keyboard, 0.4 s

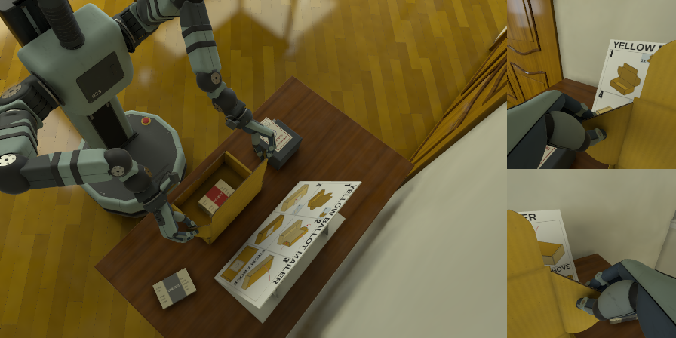R -89 1000 245, 75 66 -2, -3 0 -100, 0, tips 12 32 105, 18 43 105, 4 45 106, -11 46 103. L 102 1000 467, 14 66 -74, -98 0 -18, 0, tips 12 -33 104, 18 -43 105, 4 -46 105, -11 -47 103. Base. Camera 1184, 6 92 39, 100 -7 0

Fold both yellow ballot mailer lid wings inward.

R> d6 f1 w26 e5 index -1 -1 -1 ring 0 1 0 L> a24 s10 q5 index 0 2 0
